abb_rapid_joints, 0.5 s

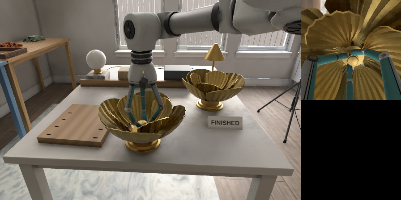R joints 43 68 -61 108 -111 80 153, 389 -326 72, 0 -1 -100, 44 90 -1, 22, tips 0 -16 198, 17 -4 197, -18 6 199. Torso joints 462. Base. Camera -160 -340 418, 90 -1 -43, -2 -100 -1
MoveAbsJ [42.6,68.5,-61.4,107.8,-111.0,80.4,153.5], vmax, fine, tool0;
g_MoveTo 22.1;
Set_thumb [0.0,-16.0,198.5];
Set_index [17.1,-4.4,196.9];
Set_middle [-17.6,5.9,199.0];
Set_torso [461.6];
Set_base [0.0,0.0,0.0];

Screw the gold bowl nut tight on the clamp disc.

MoveAbsJ [44.2,69.2,-63.6,107.6,-109.9,78.9,102.0], vmax, fine, tool0;
g_MoveTo 38.0;
Set_thumb [0.0,-25.3,199.4];
Set_index [22.0,12.8,199.2];
Set_middle [-21.8,12.6,199.5];
